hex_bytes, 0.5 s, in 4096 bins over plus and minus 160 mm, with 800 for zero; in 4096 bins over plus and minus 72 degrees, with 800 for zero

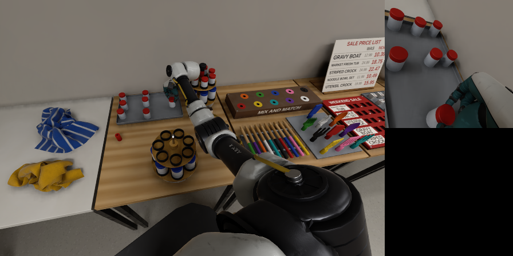R -92 556 647, 0 100 0, -81 0 59, 16, tips 15 25 124, 15 68 125, 7 44 66, -10 41 58, -21 39 53. Base. Head -37 48. Camera 630, 3 78 63, 100 -3 0

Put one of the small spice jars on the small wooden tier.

B334995617F97FC5C9FC480080080080080080080180D7EC7F48097EE800800800800800800800800
